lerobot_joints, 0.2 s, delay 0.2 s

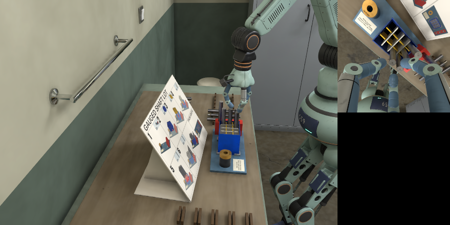R joints -14 17 107 -3 47 110, 442 107 201, 3 0 -100, -8 -100 0, 30, tips 0 -24 147, 20 11 147, -19 11 146. Torso joints 280. Base. Camera 873 1106 750, -15 -87 -47, -98 18 -3
{"j1.pos": -13.8, "j2.pos": 16.6, "j3.pos": 107.5, "j4.pos": -3.3, "j5.pos": 46.9, "j6.pos": 110.4, "grip.pos": 21, "thumb_x.pos": 0.0, "thumb_y.pos": -24.0, "thumb_z.pos": 147.0, "index_x.pos": 19.9, "index_y.pos": 11.4, "index_z.pos": 146.7, "middle_x.pos": -19.0, "middle_y.pos": 10.7, "middle_z.pos": 146.4, "t1.pos": 279.8, "forward.pos": 0.0, "left.pos": 0.0, "turn_left.pos": 0.0}

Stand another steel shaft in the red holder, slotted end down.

{"j1.pos": -5.7, "j2.pos": 13.2, "j3.pos": 110.4, "j4.pos": -1.4, "j5.pos": 47.7, "j6.pos": 104.9, "grip.pos": 24, "thumb_x.pos": 0.0, "thumb_y.pos": -25.0, "thumb_z.pos": 147.1, "index_x.pos": 21.5, "index_y.pos": 12.2, "index_z.pos": 146.8, "middle_x.pos": -21.6, "middle_y.pos": 12.3, "middle_z.pos": 146.5, "t1.pos": 279.8, "forward.pos": 0.2, "left.pos": 0.1, "turn_left.pos": 0.0}
